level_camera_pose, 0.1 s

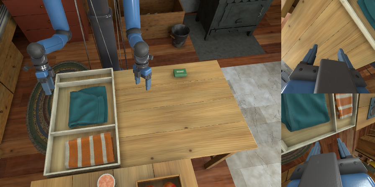R -502 861 563, 7 88 -47, 13 -48 -87, 58. L 10 869 602, 5 96 -28, -71 23 66, 70. Base. Camera 1107, 0 85 53, 100 0 0
R375715391507588453513452413058 L503717400505596472429523566070 B500500500

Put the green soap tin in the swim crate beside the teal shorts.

R373716395507588453513453413058 L509720407504597474423520561073
